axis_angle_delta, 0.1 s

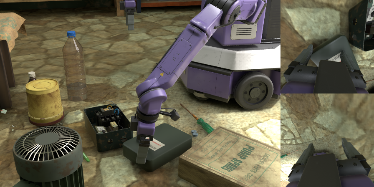R 476 -178 284, 0 0 -100, 0 -100 0, 94. L 515 546 53, 14 -14 -98, -12 -99 12, 94. Camera 619 1444 661, -11 -90 -42, -99 12 -1

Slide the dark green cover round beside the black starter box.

right position: 0.0 0.0 0.0; rotation: -0.68 0.71 0.18 0.1
left position: -1.0 -0.4 -0.8; rotation: 0.15 0.04 0.99 4.4; gripper: 9.4
